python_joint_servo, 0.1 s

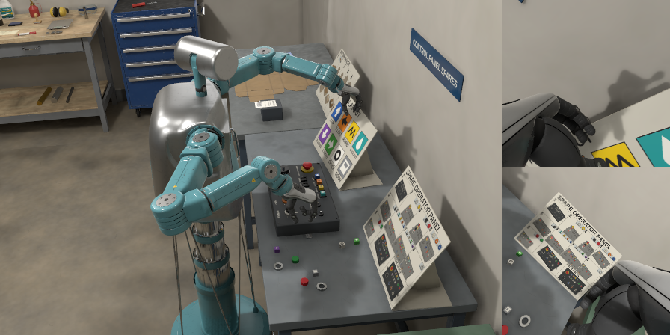R joints 103 113 -88 138 80 -66 27, 314 -421 318, 0 0 -100, 100 0 0, 14, tips 15 26 124, 15 67 125, 7 43 74. L joints 101 41 -100 84 54 -74 79, 626 299 298, 8 5 -100, -87 -48 -10, 32, tips 15 -24 124, 24 -71 125, 6 -71 125. Torso joints 414. Base. Camera 124 -1700 1304, 3 85 -53, 100 -7 -6
right.servo_j([1.792, 1.973, -1.528, 2.412, 1.389, -1.160, 0.478])
right.gripper.move(0.014)
right.move_thumb(0.015, 0.026, 0.124)
right.move_index(0.015, 0.067, 0.125)
right.move_middle(0.007, 0.043, 0.074)
left.servo_j([1.755, 0.715, -1.746, 1.458, 0.949, -1.285, 1.373])
left.gripper.move(0.032)
left.move_thumb(0.015, -0.024, 0.124)
left.move_index(0.024, -0.071, 0.125)
left.move_middle(0.006, -0.071, 0.125)
torso.move(0.414)
base.move(0.000, 0.000, 0.000)

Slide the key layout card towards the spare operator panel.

right.servo_j([1.791, 1.972, -1.528, 2.411, 1.388, -1.161, 0.479])
right.move_thumb(0.016, 0.026, 0.124)
right.move_index(0.015, 0.066, 0.125)
right.move_middle(0.006, 0.043, 0.074)
left.servo_j([1.739, 0.772, -1.709, 1.308, 1.030, -1.073, 1.042])
left.gripper.move(0.034)
left.move_thumb(0.015, -0.022, 0.124)
left.move_index(0.024, -0.072, 0.125)
